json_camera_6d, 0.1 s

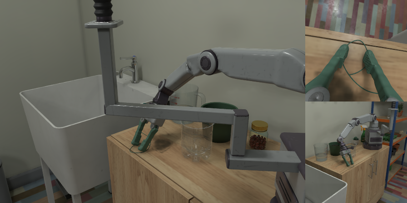R -45 148 990, -43 90 4, -54 -30 79, 32. Camera 519, -3 -93 -37
{"arm": {"position": [-0.045, 0.148, 0.990], "rotation": [-0.721, -0.319, -0.615, -0.541, -0.295, 0.788], "gripper": 0.032}}

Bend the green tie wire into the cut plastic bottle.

{"arm": {"position": [-0.047, 0.144, 0.987], "rotation": [-0.748, -0.334, -0.574, -0.488, -0.308, 0.816], "gripper": 0.029}}
